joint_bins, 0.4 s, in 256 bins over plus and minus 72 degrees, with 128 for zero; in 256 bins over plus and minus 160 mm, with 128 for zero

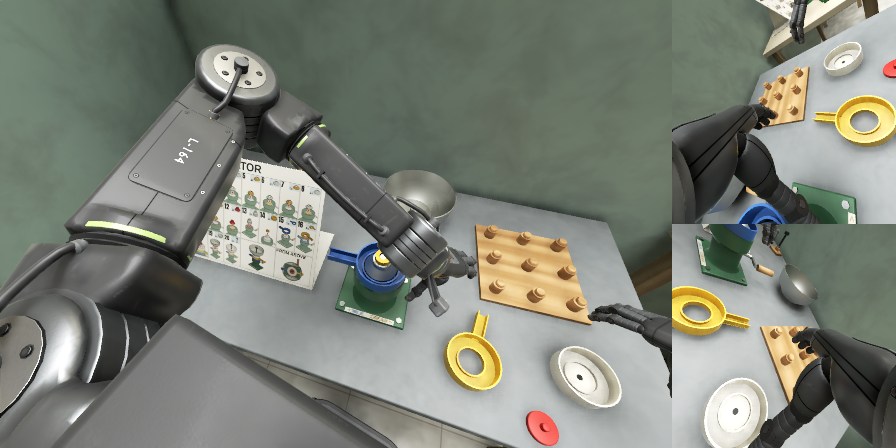R joints 97 81 -119 104 111 -37 -43, 459 -346 921, 1 0 -100, 64 77 0, 81, tips 13 -28 92, 18 106 93, 4 107 94, -11 107 91, -25 102 73. L joints 101 23 -119 123 44 -50 81, 418 -28 944, 0 0 -100, -76 65 0, 81, tips 13 27 93, 17 -106 93, 3 -107 94, -10 -107 91, -25 -103 73. Torso joints 751. Base. Head 28 50. Camera 121 34 1416, 56 30 -77, 47 -88 0

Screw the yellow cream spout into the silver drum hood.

128 128 128 128 128 128 128 255 128 128 128 128 128 128 128 128 128 128 128 128 128 128 128 109 110 127 108 116 135 120 255 128 128 128 128 128 128 128 128 128 128 128 128 128 128 128 128 128 128 128 128 128
